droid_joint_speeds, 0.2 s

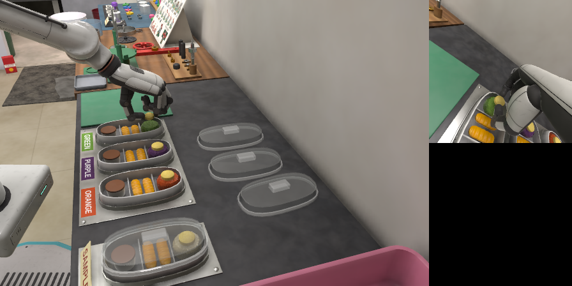R joints -31 -13 132 -31 26 26, 489 239 48, 7 2 -100, 95 29 8, 12, tips 25 42 154, 26 87 156, 9 63 94, -14 59 84, -31 57 76. Torso joints 320. Base. Camera 666 -704 563, 1 84 -54, 100 -1 1

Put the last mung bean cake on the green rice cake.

[0.02, 0.03, 0.04, -0.01, -0.08, 0.04, 1.00, 0.000, 0.000, 0.000, 0.000, 0.000, 0.000, 0.000, 0.000, 0.000, 0.000, 0.000, 0.000, 0.000, 0.000, 0.000, 0.000, 0.000, 0.000, 0.00]
